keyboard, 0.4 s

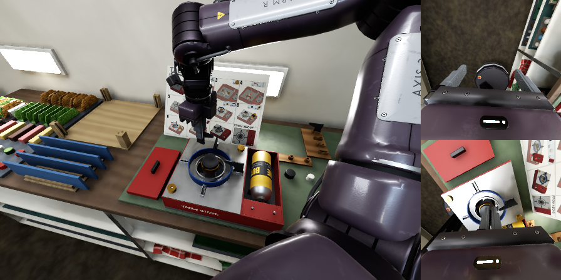R -28 336 386, 1 100 1, 52 -1 85, 3. L -538 376 -102, 0 100 0, 16 0 99, 110. Base. Head -36 43. Camera 538, 0 68 73, 100 0 0

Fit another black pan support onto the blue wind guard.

R> a51 f33 s18 q16 x3 L> a1
